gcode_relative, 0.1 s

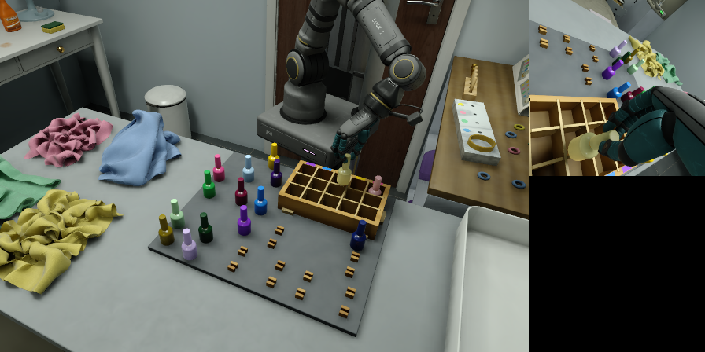R 295 290 930, 1 0 -100, 82 -57 1, 8, tips 12 29 104, 20 49 105, 6 50 105. Base. Camera 948 589 1439, -59 -50 -64, -65 76 1

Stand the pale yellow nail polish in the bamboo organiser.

G91 G1 X-8.2 Y6.8 Z-1.4 A0.0 B0.0 C0.0 S0.0
